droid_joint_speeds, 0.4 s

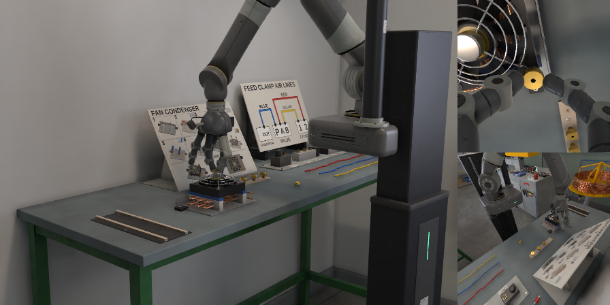R joints -59 30 -22 120 11 38 22, 410 292 106, 0 0 -100, 99 -16 0, 20, tips 0 -23 176, 30 105 171, 0 20 178, -30 104 171. Torso joints 849. Base. Camera -866 1416 466, 72 -67 -18, -68 -73 0

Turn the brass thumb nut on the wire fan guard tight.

[-0.46, 0.14, -0.55, 0.00, 0.50, 0.15, 1.52, 0.98, 0.000, 0.000, 0.000, 0.000, 0.000, 0.000, 0.000, 0.000, 0.000, 0.000, 0.000, 0.000, 0.001, 0.000, 0.000, 0.000]
